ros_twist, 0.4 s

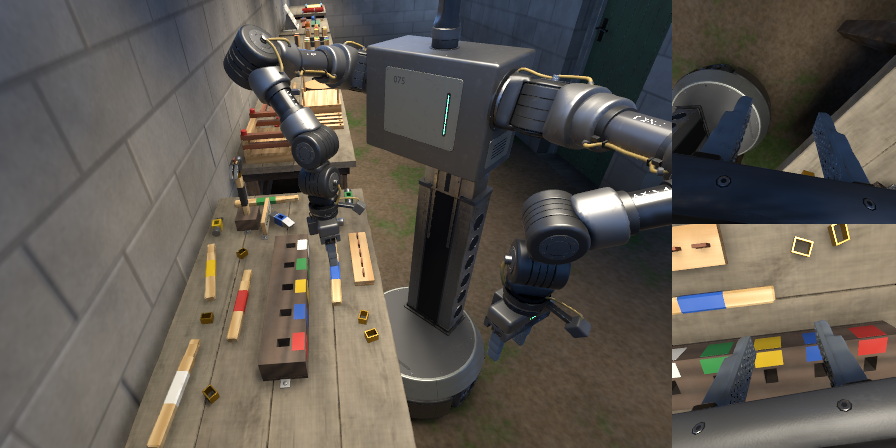R 426 -26 209, -1 9 -100, 56 83 7, 54. L 382 410 213, 0 0 -100, 96 -27 0, 56. Base. Camera 878 505 818, -54 -60 -59, -72 69 -5

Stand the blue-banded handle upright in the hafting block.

right_twist: {linear: {x: -0.043, y: -0.053, z: -0.071}, angular: {x: 0.08, y: 0.05, z: -0.73}}
right_gripper: {position: 0.054}
left_twist: {linear: {x: 0.009, y: -0.209, z: -0.091}, angular: {x: -0.01, y: 0.01, z: -0.46}}
left_gripper: {position: 0.046}
cmd_vel: {linear: {x: 0.000, y: 0.000}, angular: {z: 0.000}}
